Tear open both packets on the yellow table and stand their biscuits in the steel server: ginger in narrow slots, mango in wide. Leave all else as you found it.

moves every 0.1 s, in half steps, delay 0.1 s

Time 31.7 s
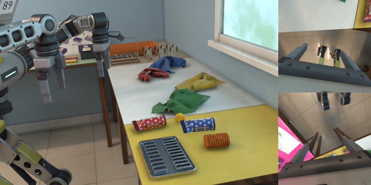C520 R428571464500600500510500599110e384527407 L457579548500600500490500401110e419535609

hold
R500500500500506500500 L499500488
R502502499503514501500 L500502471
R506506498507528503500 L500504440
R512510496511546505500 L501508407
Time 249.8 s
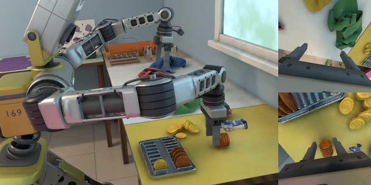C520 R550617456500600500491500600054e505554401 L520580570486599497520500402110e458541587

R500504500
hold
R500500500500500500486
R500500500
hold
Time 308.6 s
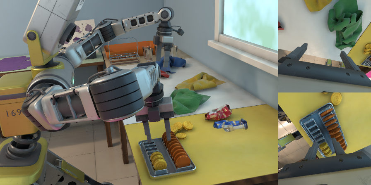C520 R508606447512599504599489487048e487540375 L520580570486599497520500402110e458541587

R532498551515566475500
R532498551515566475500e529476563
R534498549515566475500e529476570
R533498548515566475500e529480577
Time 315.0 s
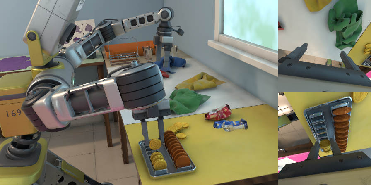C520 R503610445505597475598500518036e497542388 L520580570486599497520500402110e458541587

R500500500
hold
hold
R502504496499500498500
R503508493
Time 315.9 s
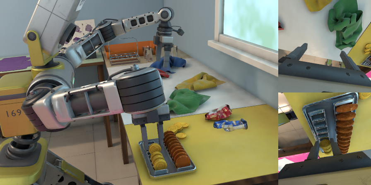C520 R503613444505596474598500519036e497544388 L520580570486599497520500402110e458541587

R500518500
R500512500500498500512
R500504500e499494503
hold
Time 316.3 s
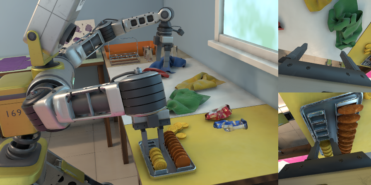C520 R503617443505596474598500519042e498546388 L520580570486599497520500402110e458541587

hold
hold
hold
R501488502
R501472502
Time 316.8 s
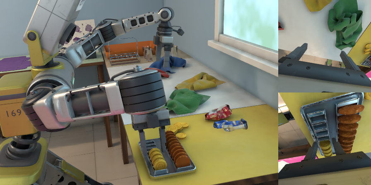C520 R503617444505596474598500519048e498545388 L520580570486599497520500402110e458541587

R502442503502504499500
R508422504506508498500
R524424503520518498500
R542440500537530497540
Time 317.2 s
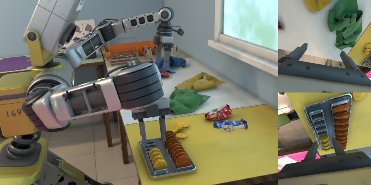C520 R503606444505597476599499517048e495541387 L520580570486599497520500402110e458541587

R555454499547540497540
R563462500550544495540
R566466501550544495525
R562466498548542496500e463524453
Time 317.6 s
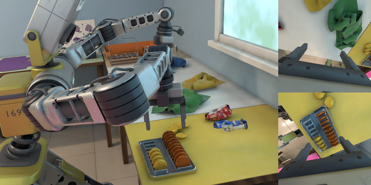C520 R514595444505600505599496489094e487543374 L520580570486599497520500402110e458541587

R546474500538530496500e470514467
R529484500524518496500
R513494501511508498500
hold
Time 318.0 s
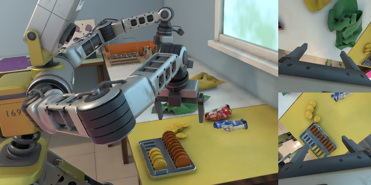C520 R524589444512594531594500466110e481547366 L520580570486599497520500402110e458541587

hold
hold
hold
R499504513500502500460
R498510533500502500460
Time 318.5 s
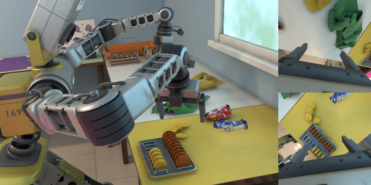C520 R525589445512594532593500464110e481547366 L520580570486599497520500402110e458541587

R494522565500502500460
R492530593503502501480
R492534608504504499500
R492534612e556486581
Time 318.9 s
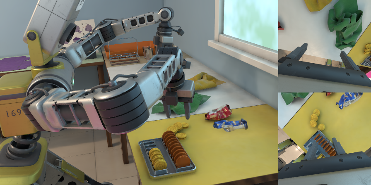C520 R523594460513594533593500463050e488546373 L520580570486599497520500402110e458541587

R491534611503504498500e551486588
R491532603e545492586
R493524578
R497514548502502499500
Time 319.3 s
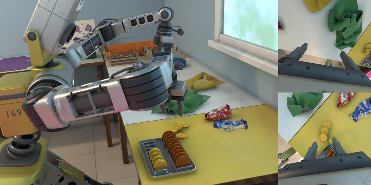C520 R521601482514593533592500461050e499544391 L520580570486599497520500402110e458541587

R500506522
hold
hold
hold
hold
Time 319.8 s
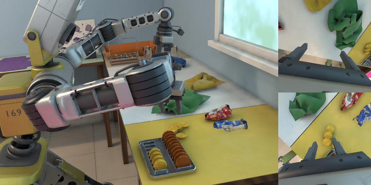C520 R521603486515593534592500460050e501544397 L520580570486599497520500402110e458541587

R500506500500500500460
R500514500500500500460
R500526500500500500462
R501534502
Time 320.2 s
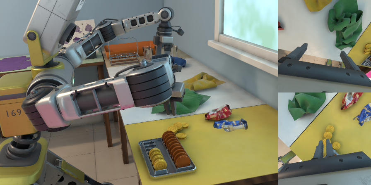C520 R521605486515593534592500460010e501544397 L520580570486599497520500402110e458541587

R500538500
R500538500
R500532500
R500524500
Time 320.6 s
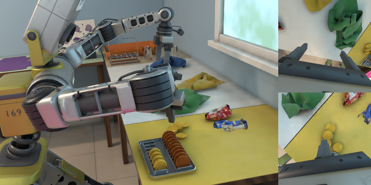C520 R521612487515593534592500460000e502548398 L520580570486599497520500402110e458541587

R500514500
hold
hold
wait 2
R501500502503498501500
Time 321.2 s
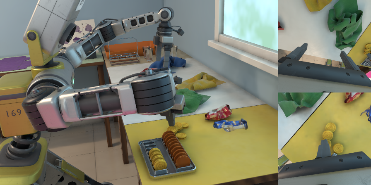C520 R521615487515593534592500460000e503550398 L520580570486599497520500402110e458541587

R501502502
R501504502
R500504500
R500504500
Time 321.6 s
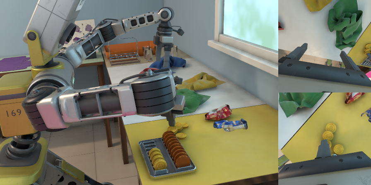C520 R521615487514593535592501461000e503550398 L520580570486599497520500402110e458541587

R498504501
R496504501
R490504500
R484504499
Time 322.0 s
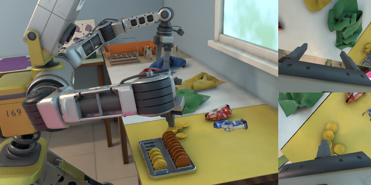C520 R521616487514593535592501461000e503551398 L520580570486599497520500402110e458541587

R482504498
R482502498
R484502499
R487504499
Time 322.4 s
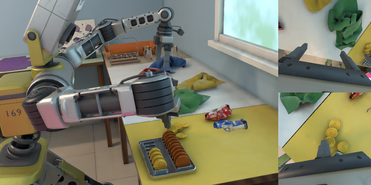C520 R517617487514592535592501461000e503551397 L520580570486599497520500402110e458541587

R492504498
hold
hold
hold
R500490500
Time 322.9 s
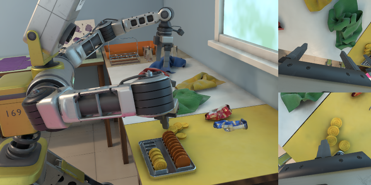C520 R515617486514593535592501461000e503551397 L520580570486599497520500402110e458541587

R498476501500502500500
R500458500502508496500
R501446502504516492540
R503450501507534485540
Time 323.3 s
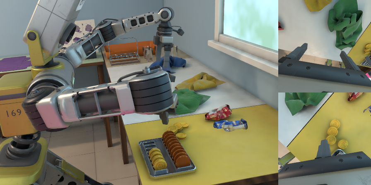C520 R515611486517592535590499457000e502549396 L520580570486599497520500402110e458541587

R503460501510550479540
R503472501513558476521
R503480498515560475500
R504488495515560475500
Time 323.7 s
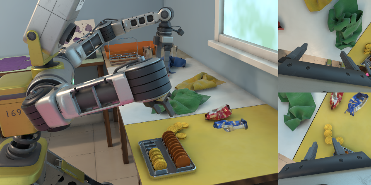C520 R516603486543585531569492428049e501542398 L520580570486599497520500402110e458541587

R502494496516560474500e511486565
R501498494516560474500
R500504493515560475500
R497524492515560475500
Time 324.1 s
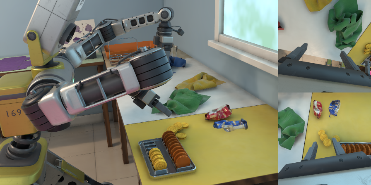C520 R516602485568571516530492405049e503539411 L520580570486599497520500402110e458541587

R495540493513556476500e510534600
R495538496510542483500e503520578
R498526497506526488500e496502554
R498514497504512495500e495496528
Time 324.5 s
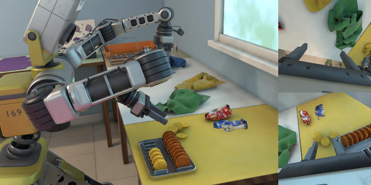C520 R516609484580560495494499400049e505545430 L520580570486599497520500402110e458541587

R499506498502504499500
R500500500
hold
hold
R503488501498494508500
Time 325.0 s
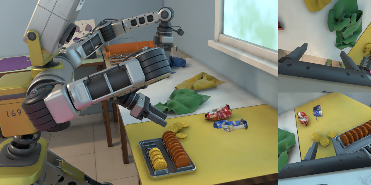C520 R515610484581559493491500400049e504544433 L520580570486599497520500402110e458541587

R508474502498488518500
R518464502497478534500
R524464503495468549500
R525476505495462557500
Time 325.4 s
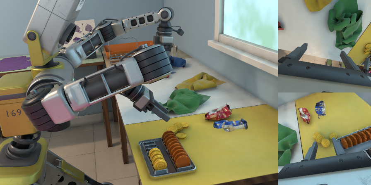C520 R518605484569572500503497400049e504540424 L520580570486599497520500402110e458541587

R522490504494462555500
R517498503497470541500
R510500500498482526500
R504500499499492513500
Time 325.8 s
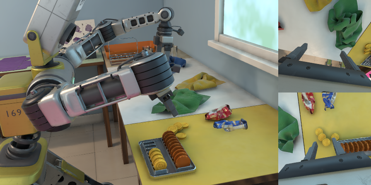C520 R522602485539592510527499404049e503542408 L520580570486599497520500402110e458541587

hold
R500500500
hold
hold
hold
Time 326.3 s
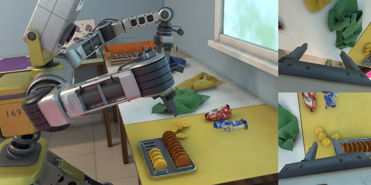C520 R522602485535593511529500404049e504543407 L520580570486599497520500402110e458541587

R502500499502492496496
R504500495506484491500
R508500487511470485500
R512498482515458480500e481516423
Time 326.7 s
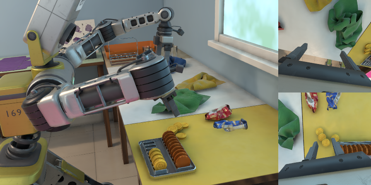C520 R523602484538591517537501407045e503543405 L520580570486599497520500402110e458541587

R514498478517450476500e473522414
R514502478518448473500
R513522474517450476500
R512538472515456480500
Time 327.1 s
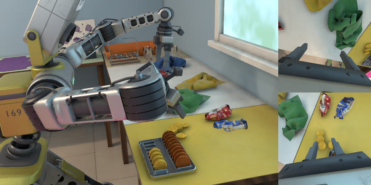C520 R526603480543580543568502427045e498548387 L520580570486599497520500402110e458541587

R509540477511468485500
R504532485508482490500
R503520493504492495500
hold
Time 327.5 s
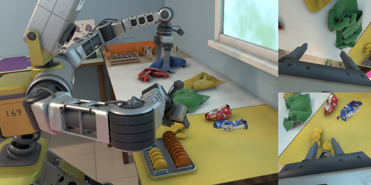C520 R527610475540572557581500442045e492558375 L520580570486599497520500402110e458541587

hold
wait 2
R500512500498500501500
R500524500
R500536500
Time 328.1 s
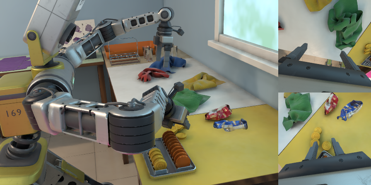C520 R528611475540572557582500442045e492559375 L520580570486599497520500402110e458541587

R499540498e505516507
R499532498
R500522500
R500512500
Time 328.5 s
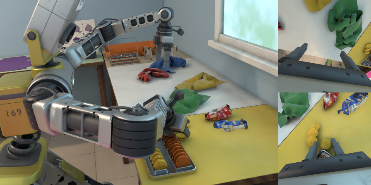C520 R528619475540572557582500442045e492562375 L520580570486599497520500402110e458541587

R500510500500500500489
R500510500
hold
hold
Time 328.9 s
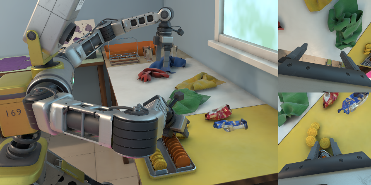C520 R528619475540573556582499442036e493562376 L520580570486599497520500402110e458541587

R500508500503500501497
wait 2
R500496500
R499482498500500500500
R494458495491496501500
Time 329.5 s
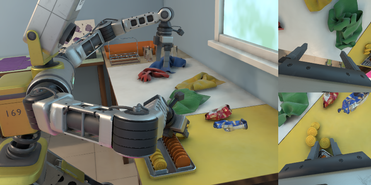C520 R528619475539573555582500442036e493562376 L520580570486599497520500402110e458541587

R486442487479490505500
R475446478462484509500
R464458469446478513500e510422539
R459470465438474516500
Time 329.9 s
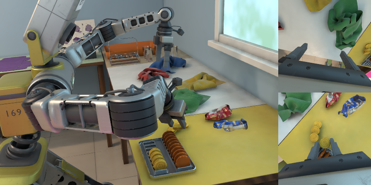C520 R524608472532585542586492450036e493552377 L520580570486599497520500402110e458541587

R462478463435474515500
R465488463435474515500
R466496465435474515500
R468500464435476515500
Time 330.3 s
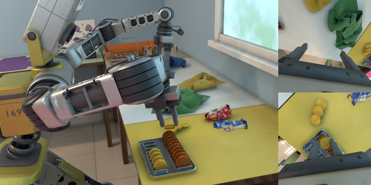C520 R516604464518598504595484474036e496539389 L520580570486599497520500402110e458541587

R471498464437476514500
R471500464437474514500e513476586
R468506464437474514500e511484587
R463520460437476514500
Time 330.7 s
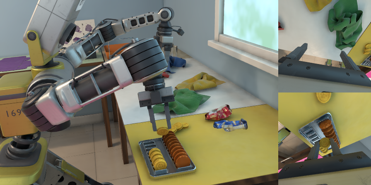C520 R510604456511592461599488499036e500533406 L520580570486599497520500402110e458541587

R460532460440478512500e510504585
R468532468457484508500e501496572
R479520480475490505500e497496548
R490510490488496504500
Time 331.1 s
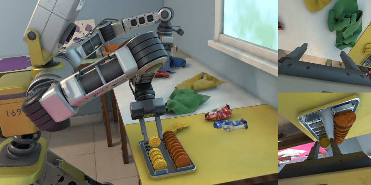C520 R503610449513572432599498516036e501533423 L520580570486599497520500402110e458541587

hold
hold
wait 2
R499500498500498500500
R499502496
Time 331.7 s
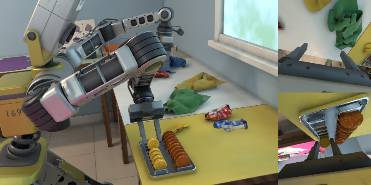C520 R502611448512570430599500517036e501533426 L520580570486599497520500402110e458541587

R499508496
R501516497
R500520500
R501522502
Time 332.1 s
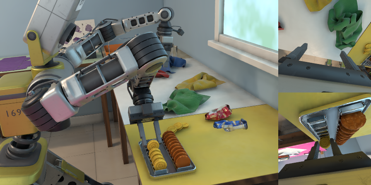C520 R502612447513570430598500518036e501534426 L520580570486599497520500402110e458541587

R501516502
R499514498501500502511
hold
R501506497
